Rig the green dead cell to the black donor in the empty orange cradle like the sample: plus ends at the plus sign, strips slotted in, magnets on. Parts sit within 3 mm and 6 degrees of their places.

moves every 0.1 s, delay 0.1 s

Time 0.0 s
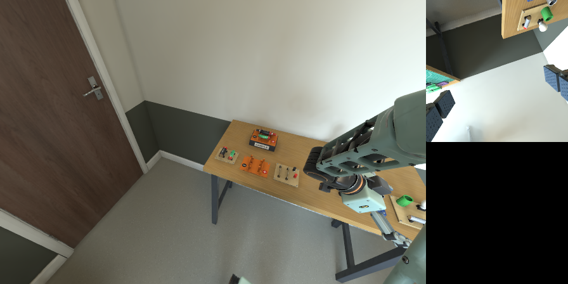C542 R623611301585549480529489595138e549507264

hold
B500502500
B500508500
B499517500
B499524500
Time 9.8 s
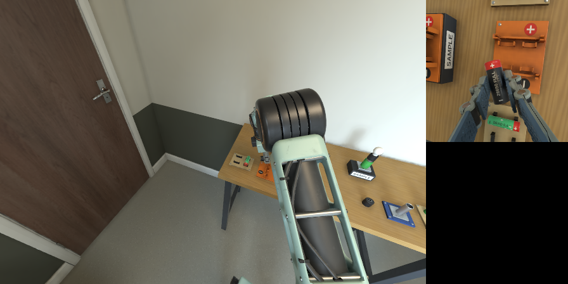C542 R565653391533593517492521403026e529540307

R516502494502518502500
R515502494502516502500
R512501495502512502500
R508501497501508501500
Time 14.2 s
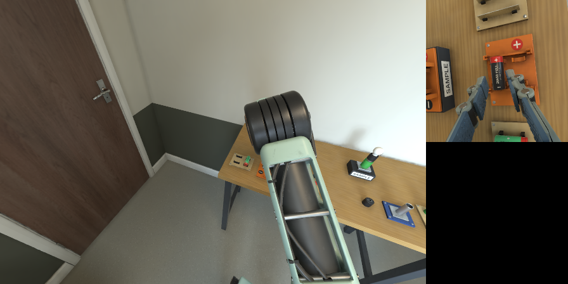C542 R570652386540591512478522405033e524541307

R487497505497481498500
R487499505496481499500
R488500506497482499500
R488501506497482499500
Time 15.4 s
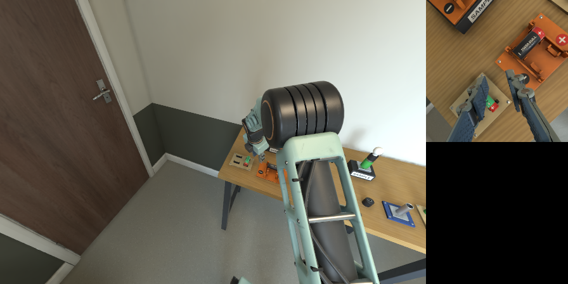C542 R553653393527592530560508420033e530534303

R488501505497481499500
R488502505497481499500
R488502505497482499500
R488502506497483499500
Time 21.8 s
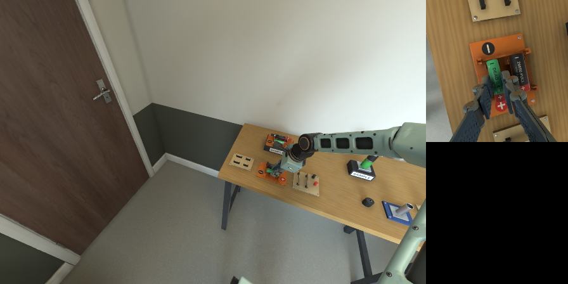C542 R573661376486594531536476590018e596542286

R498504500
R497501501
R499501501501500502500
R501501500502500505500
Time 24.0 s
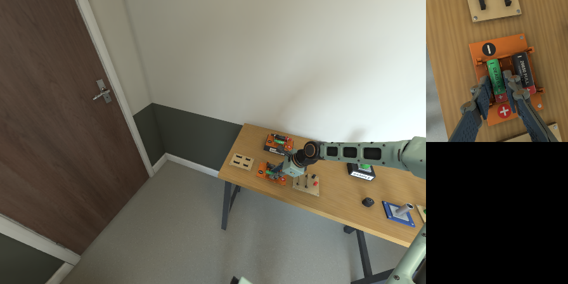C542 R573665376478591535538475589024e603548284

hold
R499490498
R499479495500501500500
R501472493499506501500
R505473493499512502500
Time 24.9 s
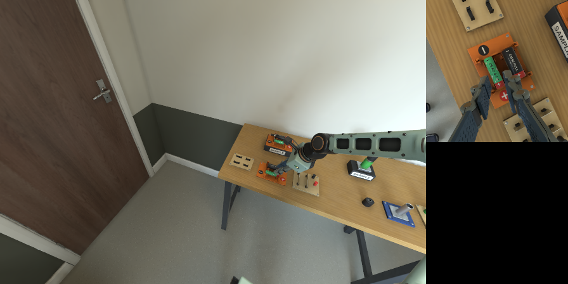C542 R576652373483591538559478578024e597535277

R513498499499519503500
R513500499499519503500
R513501499499519503500
R513501499500519503500
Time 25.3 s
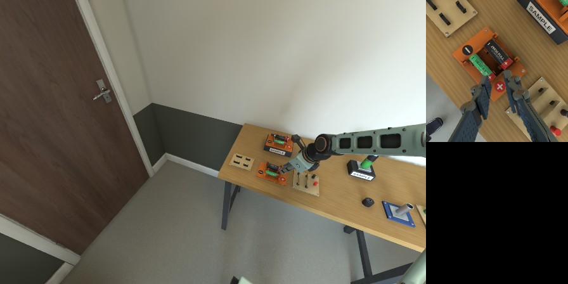C542 R581651372490591541579482559024e592530277

R512501499500518503500
R513501499499519503500
R513502499499519503500
R513501500499518503500
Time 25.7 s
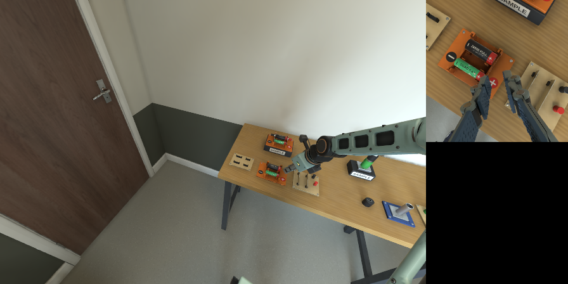C542 R587651372497591542593487534024e586527279

R513501499499518503500
R513502499499519503500
R513502499499519503500
R513501500499519502500
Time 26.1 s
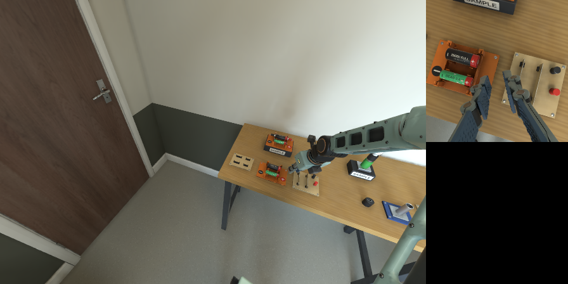C542 R593652372504591541600493507024e580526282

R513501499499519502500
R512501499499518503500
R512502499499517503500
R511502499499516502500
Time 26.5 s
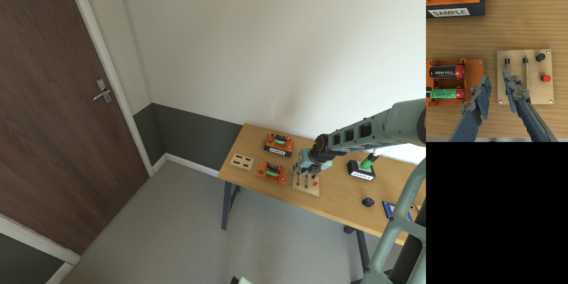C542 R598653371511592537598497479024e575525286

R508501500500512502500
R506500500500508501500
hold
R499500500500501500500
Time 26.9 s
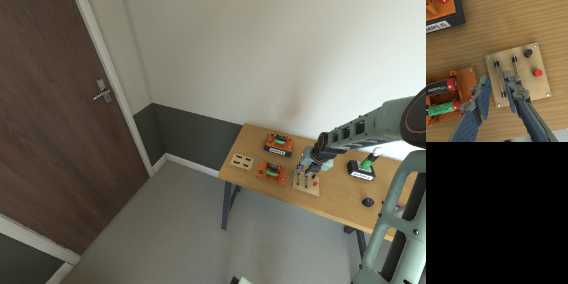C542 R602653371515593534592500460024e572526288

R500500499
hold
hold
hold
R501508500
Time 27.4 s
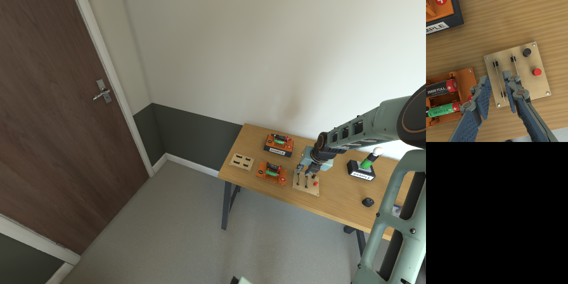C542 R602653371515593534591500459024e571526288

R501516500
R501522500499499499500
R500522500
R499518500500500500500
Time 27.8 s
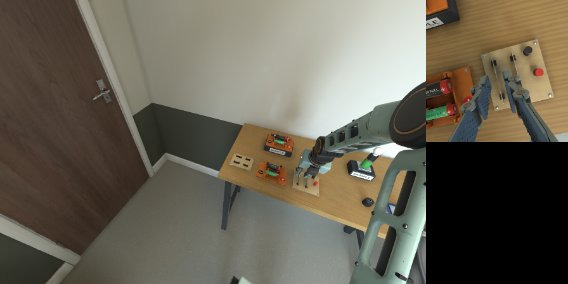C542 R603659371515593533592499460024e572529292

R500512500
R500506500
hold
R500500500
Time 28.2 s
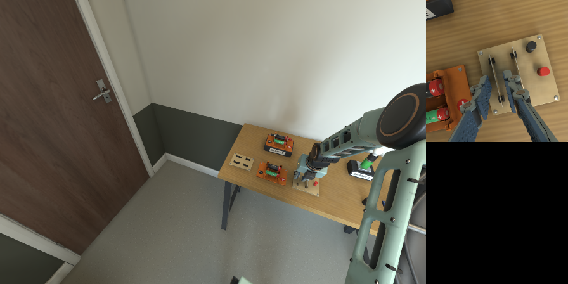C542 R602665371515593533592499460024e572532295

hold
R500500500500500500476
hold
hold
hold
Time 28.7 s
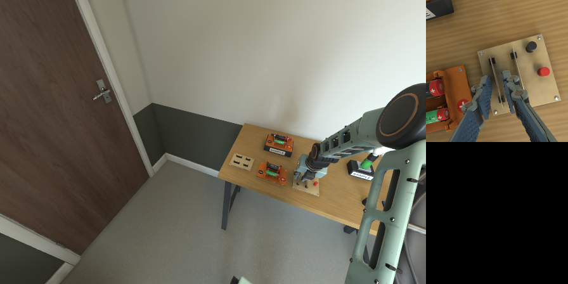C542 R602665371515593533592499460016e572532295

hold
hold
hold
hold
R500490500
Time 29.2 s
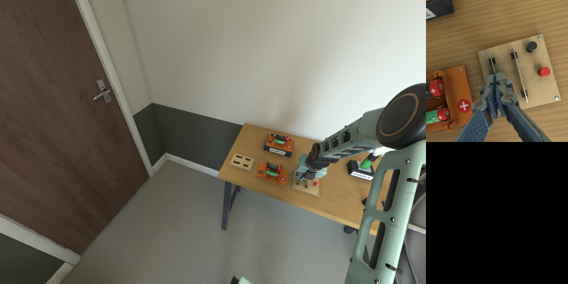C542 R602665371515593533592499460000e572532295

R499479500
R493469502499500500500
R485466506e491484486
R471476511498500501500e485490496
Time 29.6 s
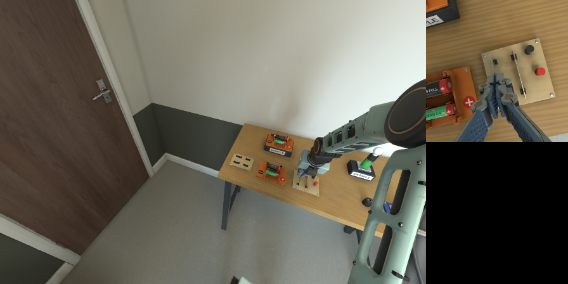C542 R601657372516593533592499460000e570528291

R459490516497500502500
R452500519496500502500
R452505518496500501500
R455505517498499501500
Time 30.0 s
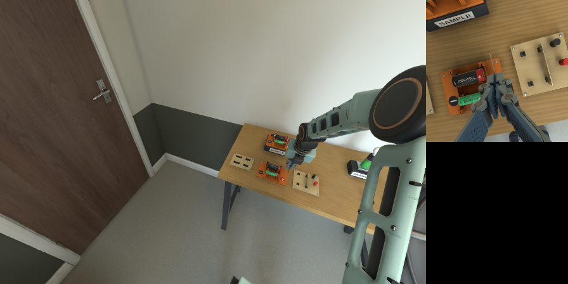C542 R585651377514595529592499460000e562526292

R460505515498499501500
R470503512498500502500
R480502508
R490501504
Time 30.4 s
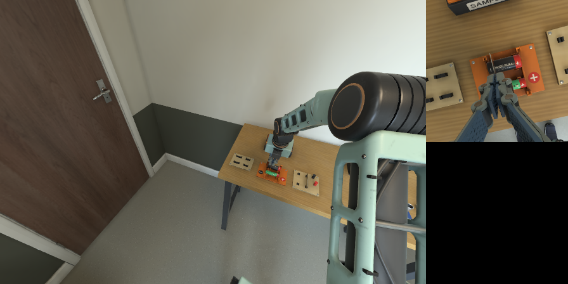C542 R568653384512596525592499460000e554529298

hold
R500500500
hold
R500501500
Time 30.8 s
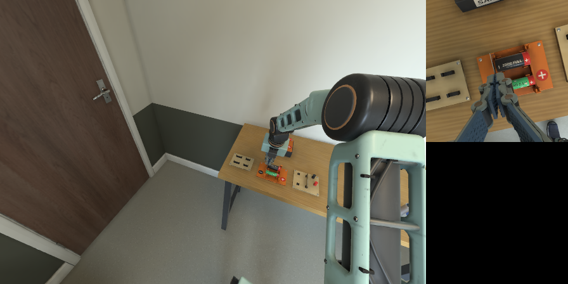C542 R565653385511596525592500460000e552530299

R500508499
R500514499
R500515499
R500511500
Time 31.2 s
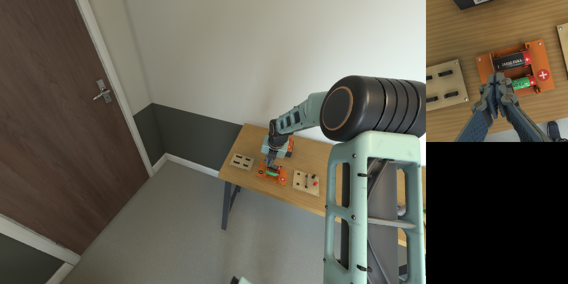C542 R565656385511596525592500460000e553531300

R501506501
R502502502
R501503502502500499500
R500504500505500498500
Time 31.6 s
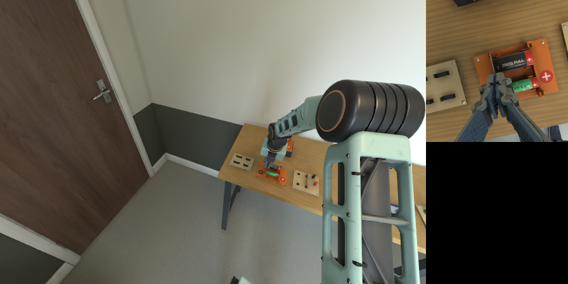C542 R565659385511596525592500460000e553533302

R500504498506500497500
R500505498505500498500
R500504498503500498500
R500503499
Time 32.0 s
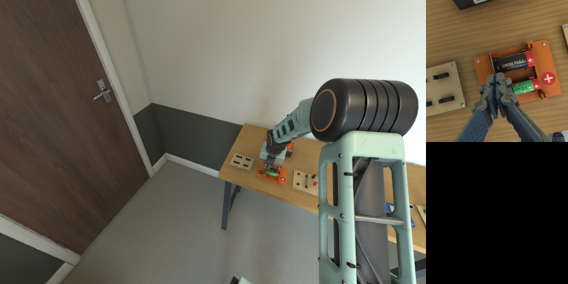C542 R565661385514593533592500460000e549532301

hold
hold
hold
R501500500500500500510
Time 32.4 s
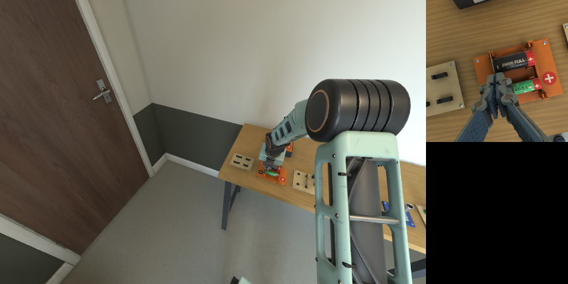C542 R565662385515593534592500460000e547532302

R501500500500500500507
R500500500
hold
hold
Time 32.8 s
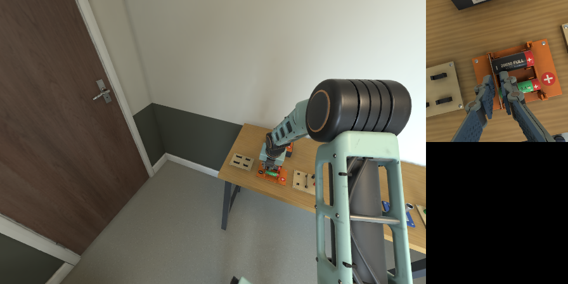C542 R565662385515593534592500460013e547532302

hold
R500490500
R501480499
R506470497
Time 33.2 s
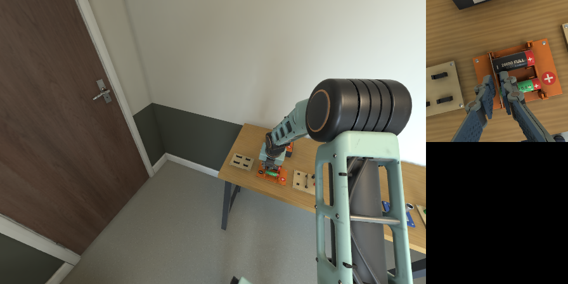C542 R565661384515593534592500460013e547531301

R514467495
R528476490
R540492484
R545503482
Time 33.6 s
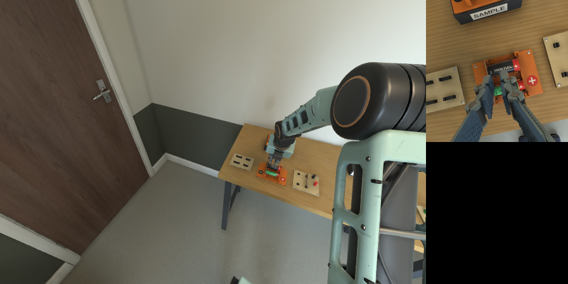C542 R572648382515593534592499460013e552524294

R546506483
R547507482
R545508482
R542508483
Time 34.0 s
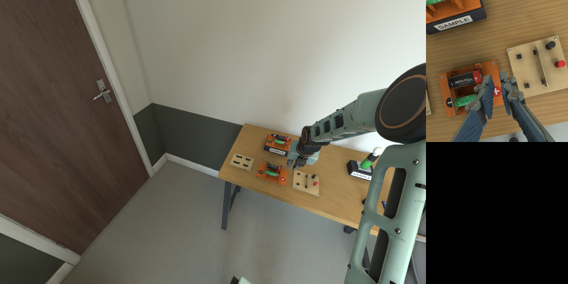C542 R592650374515593534592500460013e565524289

R538507485
R529505489
R519503493
R509501497
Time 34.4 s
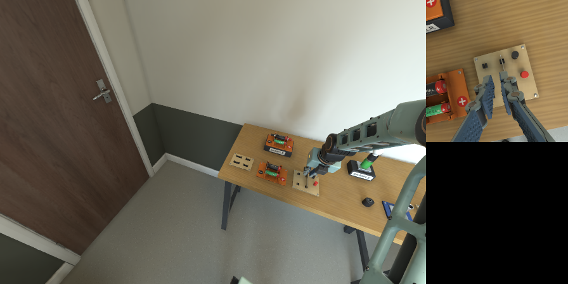C542 R608653368515593534592500460013e576526286

hold
hold
hold
R500508500
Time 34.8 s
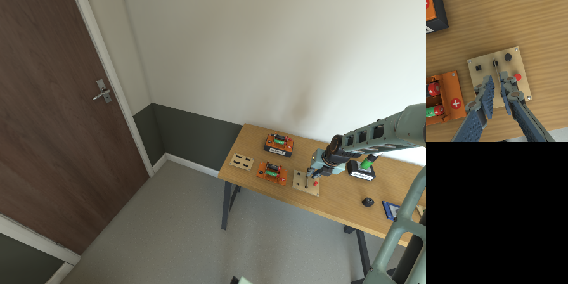C542 R611653367515593534592500460013e578526285

R501516500
R501521500
R501521501
R500518500
